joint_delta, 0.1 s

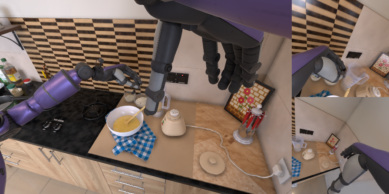R joints 101 4 -70 111 70 -115 98, 553 99 598, 0 0 -100, 100 0 0, 168, tips 26 -19 216, 37 182 218, 7 183 219, -22 184 213, -49 181 180. L joints -17 36 29 115 50 -49 57, 677 670 247, 57 -55 -61, -69 -72 0, 7, tips 27 -62 218, 42 -96 219, 12 -95 219, -18 -75 98, -39 -73 89. Torso joints 697. Camera 330 -118 823, 36 70 -63, 87 -49 -5

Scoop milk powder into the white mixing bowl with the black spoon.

R500500500501500500500500 L519438509480409525544493t504471490i497514495m498513493r499500500l501500500
